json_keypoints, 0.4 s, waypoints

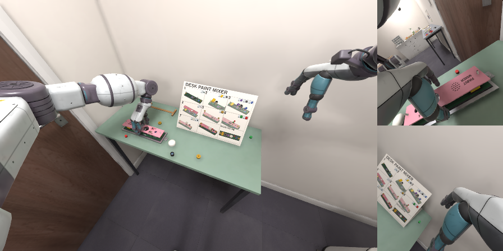R 616 -319 369, 0 0 -100, 100 0 0, 119, tips 21 -14 152, 30 130 154, 6 130 155. L 668 381 52, 0 1 -100, 98 -21 0, 46, tips 22 -12 153, 22 -104 155, 9 -54 88. Base. Head 9 48. Camera 192 12 645, 67 11 -74, 16 -99 0
{"right": {"points": [616.0, -318.3, 489.1, 546.5, -318.6, 369.1, 685.5, -318.7, 369.0], "thumb": [21.3, -13.6, 151.9], "index": [30.0, 129.6, 153.6], "middle": [5.7, 130.3, 154.5]}, "left": {"points": [667.6, 379.6, 171.7, 700.3, 373.5, 51.7, 635.4, 387.6, 51.7], "thumb": [21.5, -12.1, 153.5], "index": [21.9, -104.0, 154.6], "middle": [9.0, -53.9, 88.2]}, "base": [0.0, 0.0, 0.000], "head": [0.158, 0.832]}

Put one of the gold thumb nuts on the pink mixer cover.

{"right": {"points": [615.6, -318.4, 489.6, 546.2, -318.5, 369.5, 685.2, -318.5, 369.7]}, "left": {"points": [670.2, 376.5, 201.7, 701.2, 374.5, 81.8, 640.6, 380.7, 81.5], "thumb": [21.5, -18.1, 153.4], "index": [21.5, -98.8, 154.6], "middle": [8.0, -54.3, 92.8]}, "base": [-0.1, -0.1, 0.000], "head": [0.156, 0.833]}
